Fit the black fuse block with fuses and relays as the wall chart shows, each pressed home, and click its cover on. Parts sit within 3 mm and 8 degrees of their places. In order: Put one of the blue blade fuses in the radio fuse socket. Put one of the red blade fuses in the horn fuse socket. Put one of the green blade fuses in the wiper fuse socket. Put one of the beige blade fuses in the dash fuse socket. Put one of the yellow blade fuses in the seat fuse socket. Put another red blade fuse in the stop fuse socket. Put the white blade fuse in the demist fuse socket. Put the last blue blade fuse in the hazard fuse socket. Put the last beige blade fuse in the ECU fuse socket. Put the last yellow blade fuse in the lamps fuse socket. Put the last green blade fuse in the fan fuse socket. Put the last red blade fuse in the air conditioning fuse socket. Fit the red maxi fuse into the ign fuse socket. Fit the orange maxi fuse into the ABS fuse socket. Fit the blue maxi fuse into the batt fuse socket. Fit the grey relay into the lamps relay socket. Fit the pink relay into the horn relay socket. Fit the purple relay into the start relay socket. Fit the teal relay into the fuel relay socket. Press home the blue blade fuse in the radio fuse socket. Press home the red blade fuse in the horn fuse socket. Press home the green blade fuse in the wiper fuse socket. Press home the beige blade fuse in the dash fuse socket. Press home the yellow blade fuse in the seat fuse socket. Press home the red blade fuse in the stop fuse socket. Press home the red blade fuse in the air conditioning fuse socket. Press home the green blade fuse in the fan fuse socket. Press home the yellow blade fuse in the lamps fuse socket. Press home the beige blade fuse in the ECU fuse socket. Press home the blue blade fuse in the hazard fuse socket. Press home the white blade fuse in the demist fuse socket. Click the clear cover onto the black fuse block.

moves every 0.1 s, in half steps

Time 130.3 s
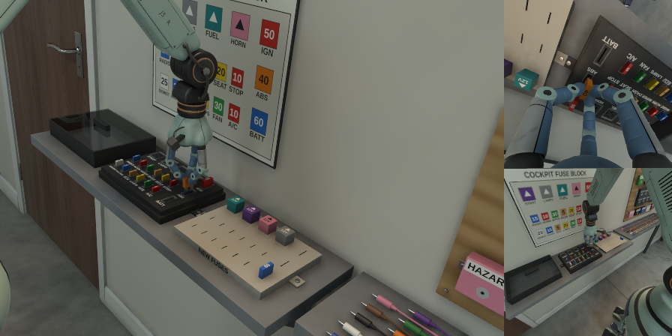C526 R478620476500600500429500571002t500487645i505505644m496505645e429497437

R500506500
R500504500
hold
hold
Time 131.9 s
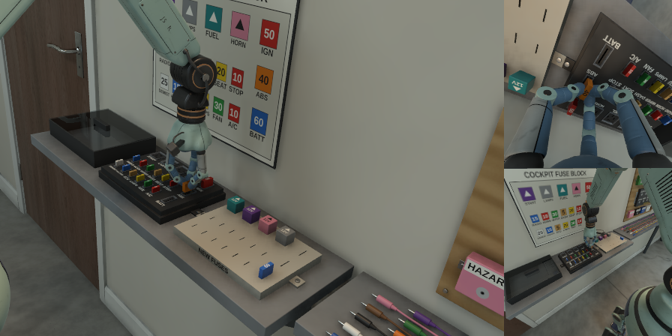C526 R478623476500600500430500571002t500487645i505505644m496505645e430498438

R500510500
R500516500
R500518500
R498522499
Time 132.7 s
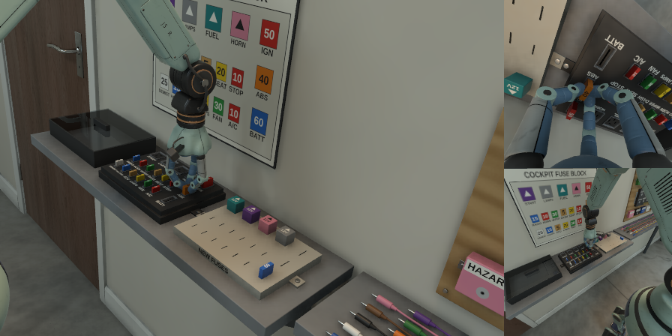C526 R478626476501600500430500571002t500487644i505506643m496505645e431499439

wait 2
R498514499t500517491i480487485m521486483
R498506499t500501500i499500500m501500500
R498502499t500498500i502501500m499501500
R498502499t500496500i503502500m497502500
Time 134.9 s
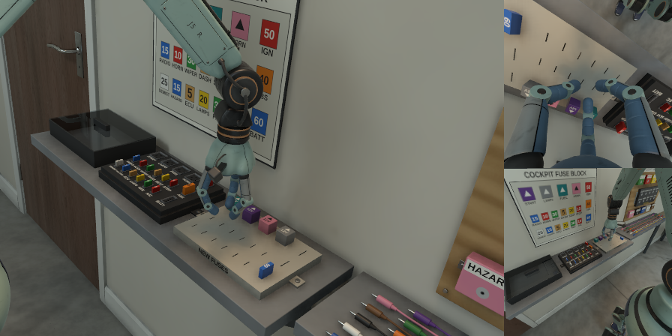C526 R503618441500600501429500571027t500478646i518511646m481511646e440497422

R557504415
R555502418
R554504423
R552504429
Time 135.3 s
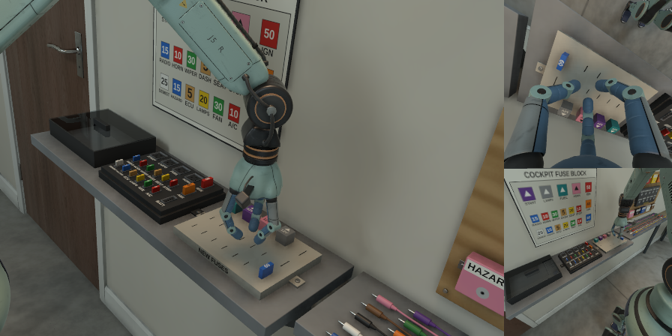C526 R515618423500600500429500571027t500478646i518511646m481511646e447501414

R539506444
R526508462
R513510480
R504514495
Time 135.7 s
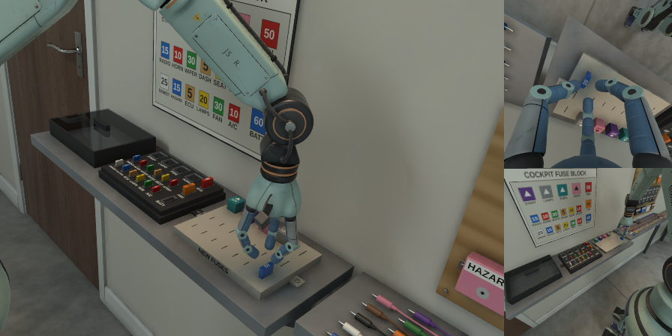C526 R521620414500600500429500571027t500478646i518511646m481511646e452504410

R500514500
R500512500
hold
hold
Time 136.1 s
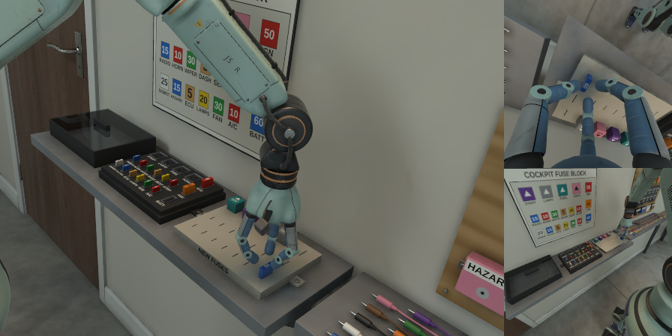C526 R522623414500600500429500571027t500478646i518511646m481511646e453506410

hold
R499512502
R500524500
R500524500
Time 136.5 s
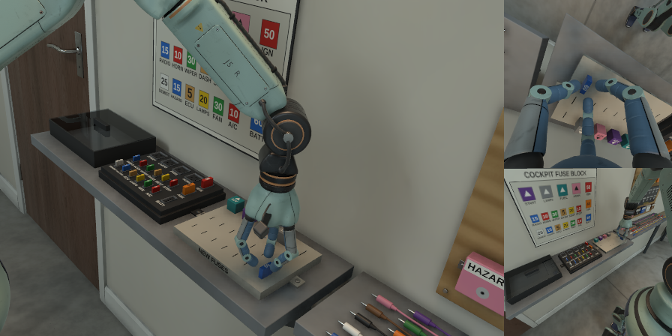C526 R521625414500600500429500571027t500478646i518511646m481511646e454507410

R500518500t500504500i497498500m504498500
R500512500
R500506500i497498500
R500502500t500504500i496498500m504498500
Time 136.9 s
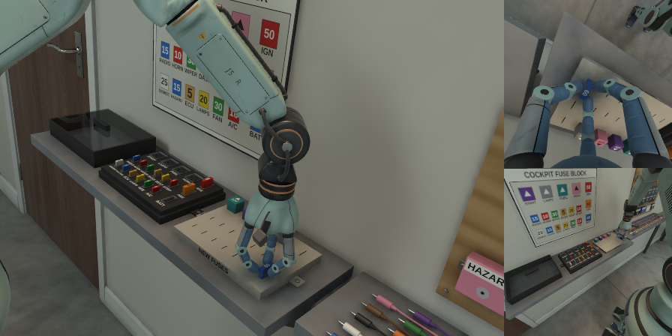C526 R521628414500600500429500571021t500482646i516509646m484509646e455508411

Ri496498500m504498500
Rt500504500i496498500m504498500
Rt500504500i496498500m504497500
Rt500499500i496497500m502498500
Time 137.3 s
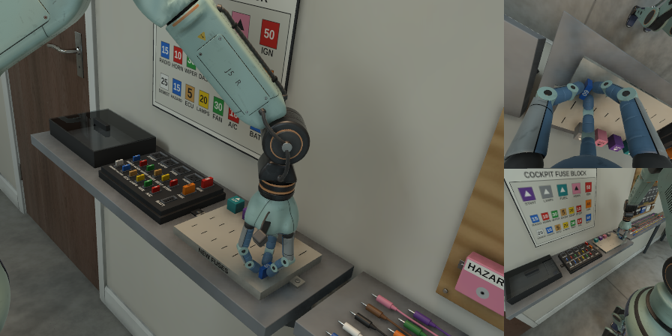C526 R521628414500600500429500571014t500485647i512508647m488508647e455508411

Ri496497500m499500500
Ri495496500
R500498500t500507497i493495495m508495495
R500492500t500522489i477486482m525485482
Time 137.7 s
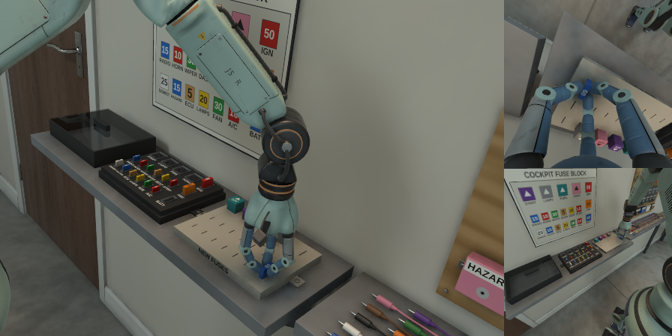C526 R521628414500600500429500571011t500484646i509506647m488507646e455508411

R500476500t500533478i466480465m537479466
R498462503t500535474i466478462m534478464
R483466518t500533475i466478461m533478463
R465482534t500532476m533478464
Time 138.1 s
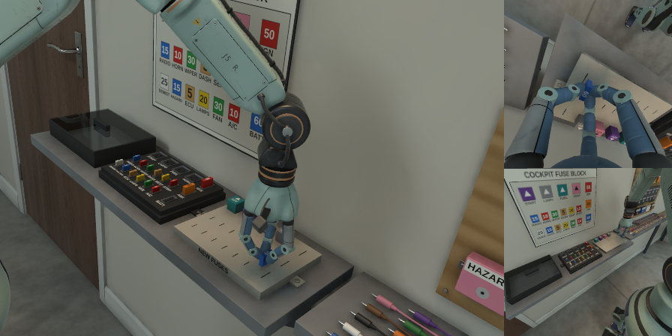C526 R520622416500600500429500571003t500488645i505506644m495506643e451504411

R448488553i466477462
R435488566t500531477
R428490571
R430492569
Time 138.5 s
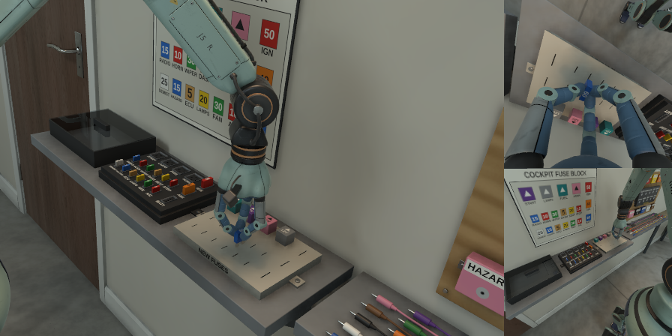C526 R507619429501600500429501571003t500488645i505506644m496506643e443498417

R430492569
R428494571
R428494571
R431496568
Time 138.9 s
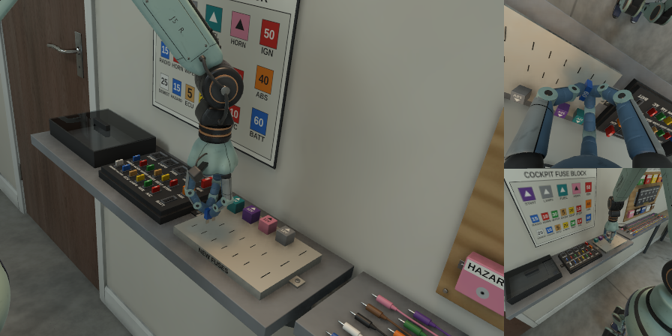C526 R491618444501600500429501571003t500488645i505506644m496506643e433493423

R430496569
R430498569
R434500567
R440502559
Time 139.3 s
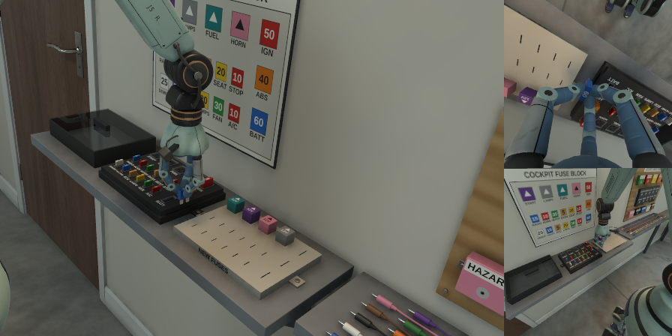C526 R476617459501600500429501571003t500488645i505506644m496506643e425490428

R453502547
R468504531
R485508516
R495514506
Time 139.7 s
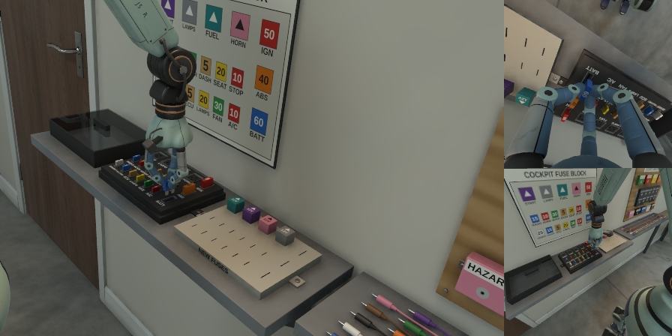C526 R469618466500600500429500571003t500488645i505506644m496506643e422490431

R500514500
R501512498
R501508498
R500506500
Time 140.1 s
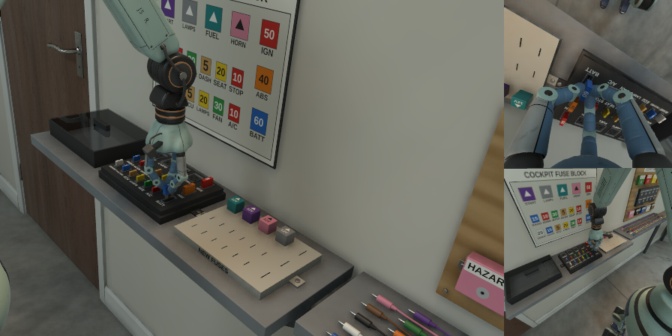C526 R469621466500600500429500571003t500488645i505506644m496506643e424491432

hold
hold
hold
R500502500
R500504500
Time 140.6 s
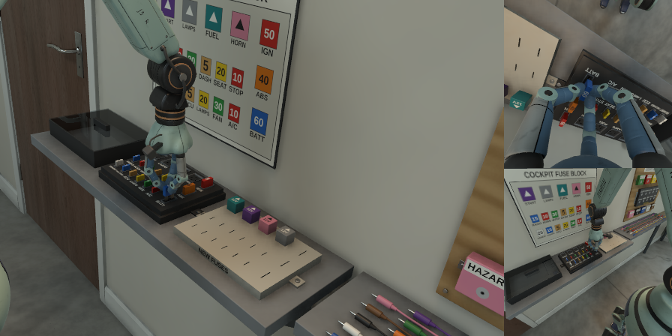C526 R469621466500600500429500571003t500488645i505506644m496506643e424491433

R500506500
R500506500
R500506500
R500508500
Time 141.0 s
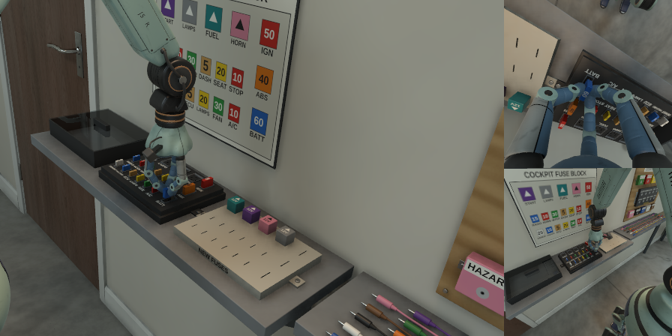C526 R469623466500600500429500571003t500488645i505506644m496506643e425492433

hold
hold
hold
R500510500
R500516500
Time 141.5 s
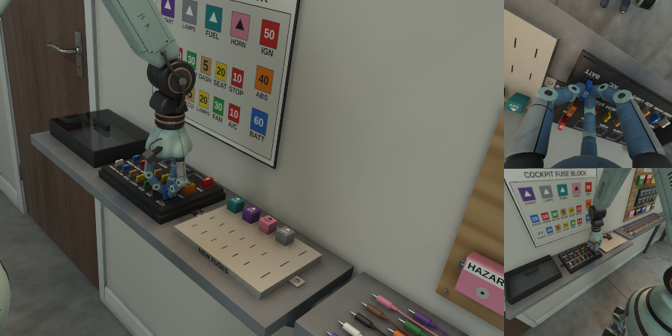C526 R469624466500600500430500571003t500488645i505506644m496506643e425492434

R498520499
R498522499
R500526500i466477462
R500526500
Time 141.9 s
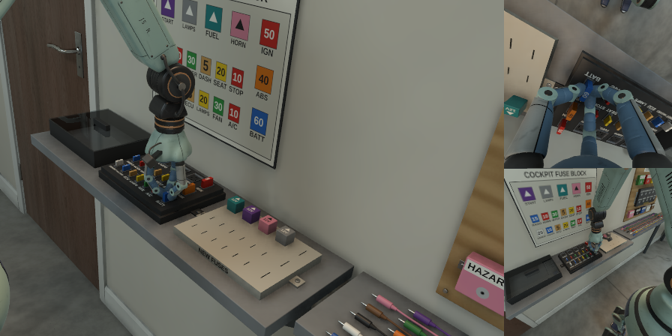C526 R469626466501600500430500571003t500488644i505506644m496507643e426493434

R500524500
hold
hold
R499514502t500517490i480486484m519487485
R499504502t500500501i499500500m501500500
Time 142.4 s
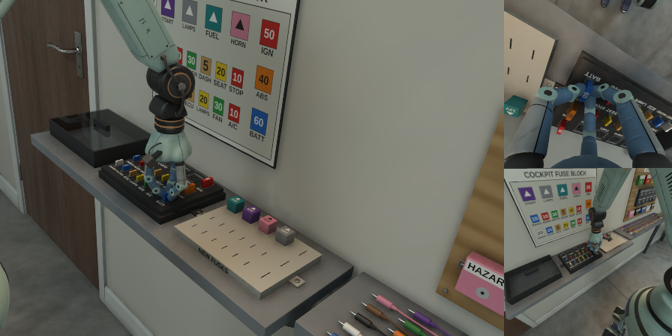C526 R469626466500600500430500571003t500488644i505506644m496506643e426494434

R500502500t500498500i501501500m499501500
R500500500t500497500i503502500m497502500
Rt500493500i508504500m492503501
R500494500t500491501i509503501m491503502
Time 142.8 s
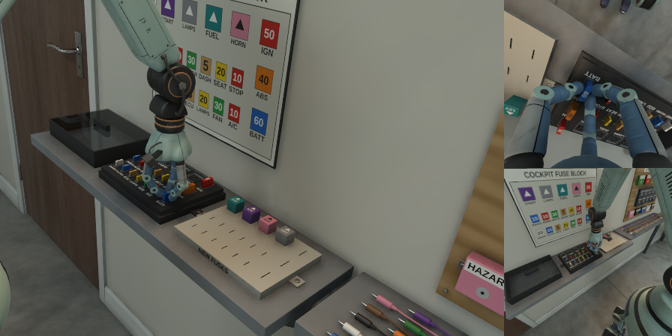C526 R469625466500600500429500571015t500482645i511510645m490509644e426493434

R500478500i509502501m491502502
R500466500t500494501i509503501m490503502
R498472499t500485501i517508501m482508501
R504484498t500484501i517509501m482509501
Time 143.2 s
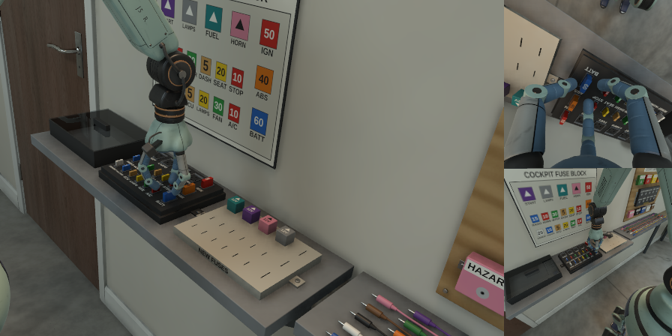C526 R469620466500600500429500571043t500469647i524515646m476515646e423491432

R523492493
R548494485i507504500
R571496475
R587496467
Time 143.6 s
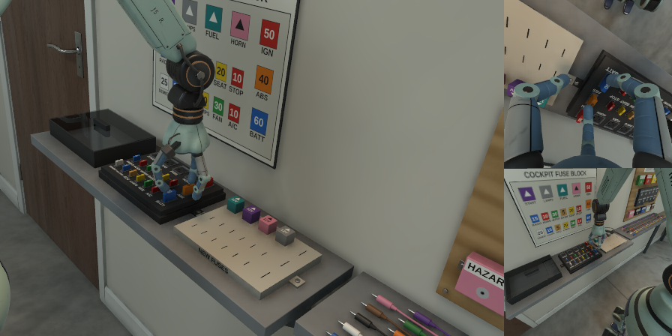C526 R481618462500600500429500571063t500460647i534520647m466520647e427492431

R596494466i501500500
R596494466m499500500
R594496465
R594498465
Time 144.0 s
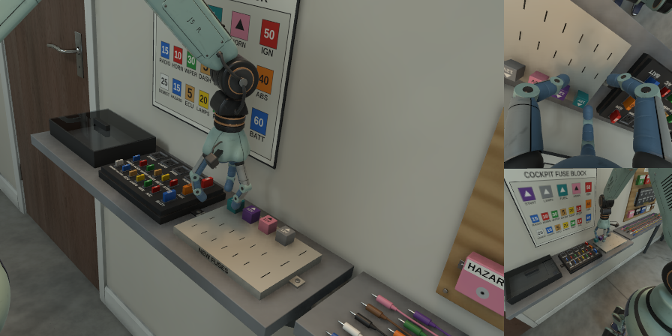C526 R501617455500600500429500571064t500460647i535520647m465520647e438498428

R597500465
R596502466
R590504467
R582504471
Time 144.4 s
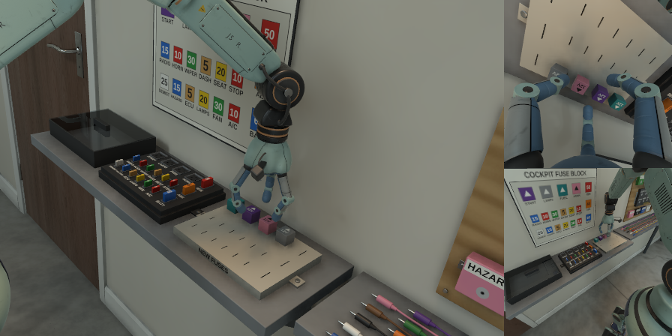C526 R521618447499600500429500571064t500460647i535520647m465520647e450507425

R564506477
R545508485
R523510493
R507514498
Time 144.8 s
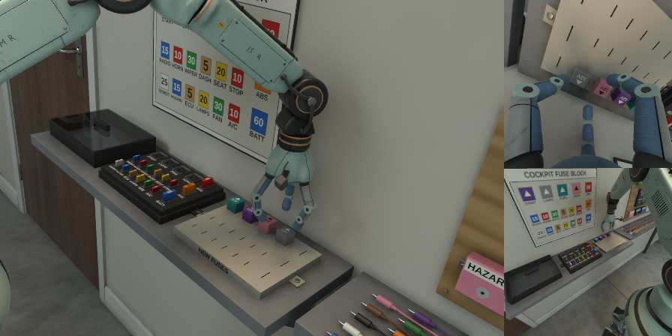C526 R530619445500600500429500571064t500460647i535520647m465520647e456514423

R498514499
R500512500
R500506500
hold
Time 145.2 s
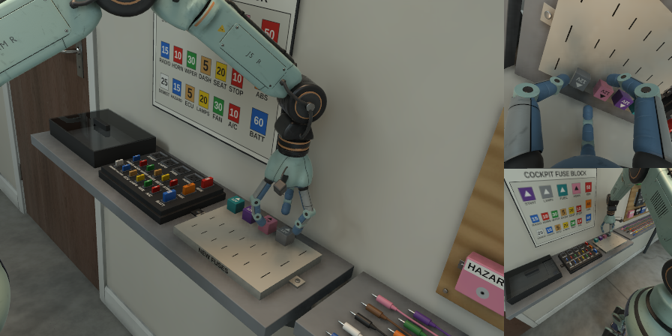C526 R529622444500600500429500571064t500460647i535520647m465520647e457515424

hold
R500514500
R500528500t500506500i495497500m505498500
R500530500
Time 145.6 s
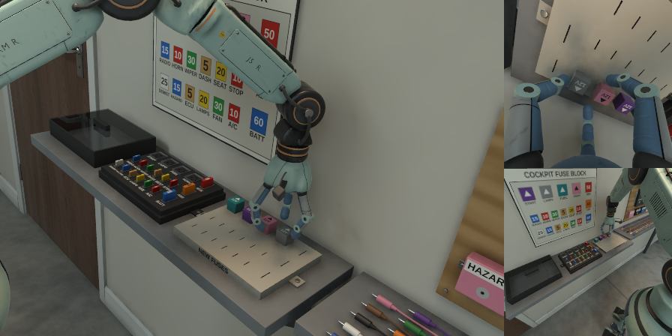C526 R529625444500600500429500571060t500463647i533519647m467519647e457516424

R500520500t500506500m505497500
R500512500t500501500i495497500m504497500
Ri495497500m504497500
R499504502m505497500
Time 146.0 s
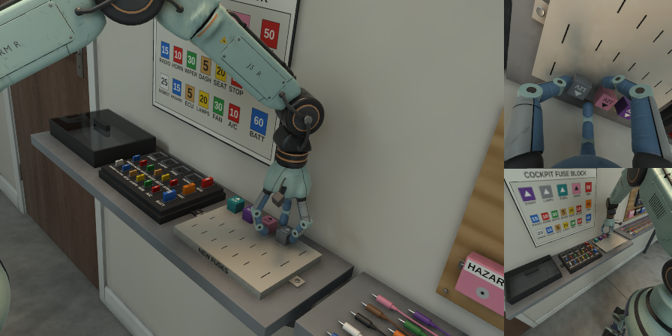C526 R529627444500600500429500571050t500464647i527516647m472516647e458518424

Ri495497500m505498500
Ri495497500m505498500
R500500500m505497500
Ri495497500m504497500
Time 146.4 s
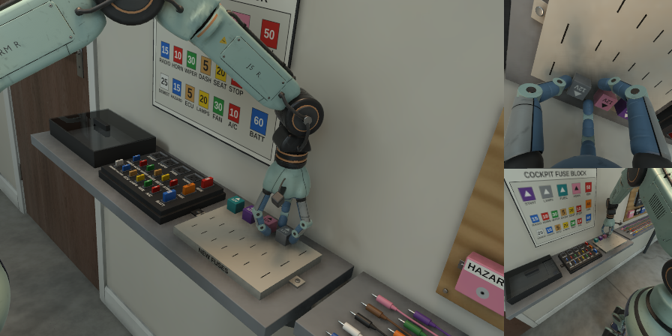C526 R529628444500600500429500571042t500464647i522513647m478513647e458518424

Ri495497500m504497500
Ri495497500m505497500
Ri495497500m505497500
Ri495497500m505497500
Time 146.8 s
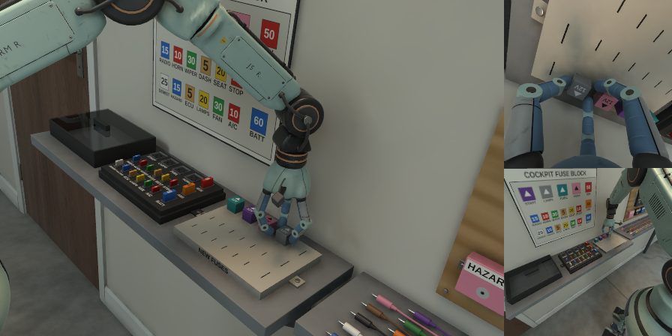C526 R529628444500600500429500571034t500464647i516510647m483510647e458518424

Ri495497500m505497500
Ri495497500m505497500
Ri495497500m505497500
Ri495497500m505497500
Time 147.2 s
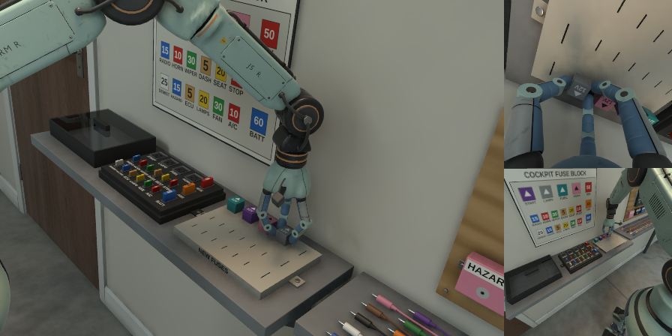C526 R529628444500600500429500571025t500464647i511506647m488507647e458518424

Ri495497500m505497500
Rm506497499
Ri499499499m506496499
Rt500509497i490494494m509494494
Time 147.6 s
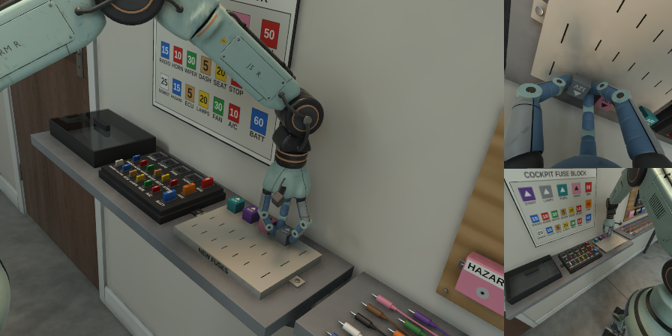C526 R529628445500600500429500571021t500463647i508505647m493505648e458518424

Rt500524491i474485479m524485480
Rt500537482i463478463m535479463
Rt500540479i462477458m537478458
Rt500538480i463478458m537478458
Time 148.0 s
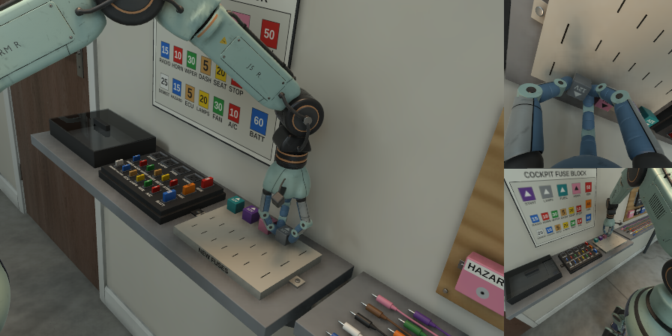C526 R529628444500600500429500571015t500467646i505504645m495504646e458518424

hold
Rt500537481
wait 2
R500498500
R500492500
R499476502
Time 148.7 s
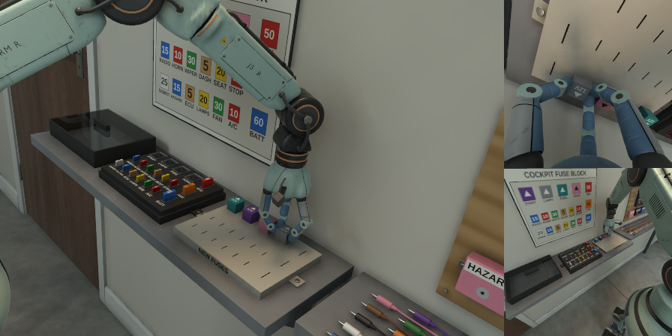C526 R529627444500600500429500571015t500467646i504504645m495504646e458518424

R499460502
R500456500
R499460502
R482472516
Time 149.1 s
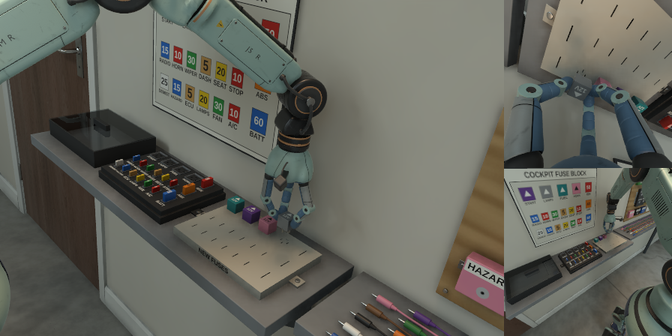C526 R529618445500600500429500571015t500467646i504504645m495504646e455514423

R463488537
R445494556
R434494567
R425492571
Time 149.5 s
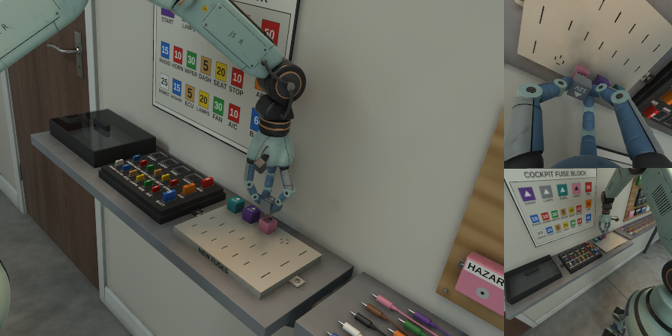C526 R518616456500600500429500571015t500467646i504504645m495504646e449508428

R425494571
R428494571
R428494571
R427496572
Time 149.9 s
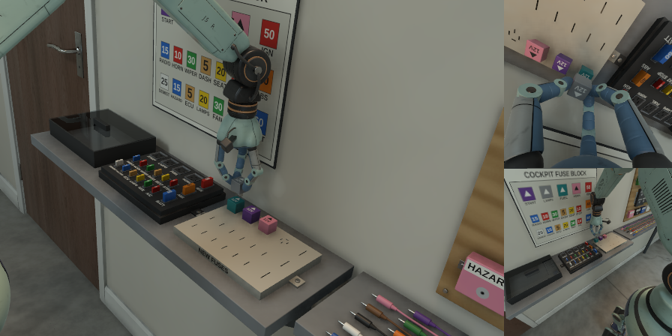C526 R502615471500600500429500571015t500467646i504504645m495504646e440503435

R427498572
R428500571
R428500571
R428500571
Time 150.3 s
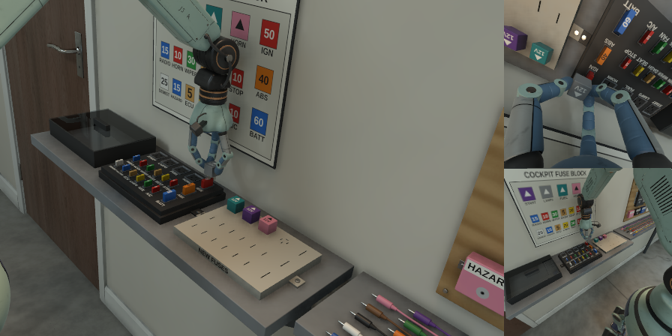C526 R486615487500600500429500571015t500467646i504504645m495504646e432501441

R428500571
R428504571
R427506572
R432508569
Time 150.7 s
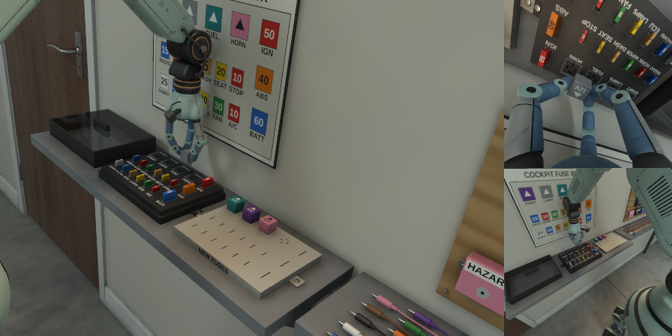C526 R470615502500600500429500571015t500467646i504504645m495504646e425502448

R439510561
R451510548
R465510534
R482512516
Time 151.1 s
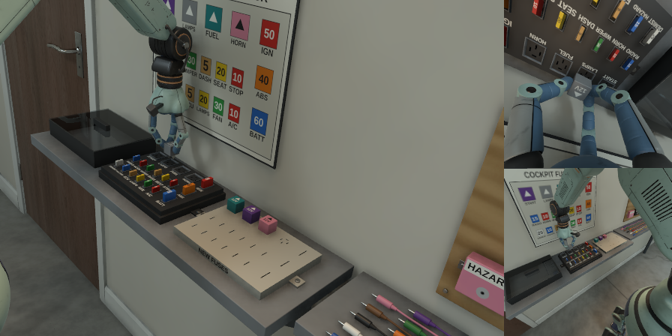C526 R460618513500600500429500571015t500467646i504504645m495504646e421504453

R495516503
R501516498
R503512500
R500506500
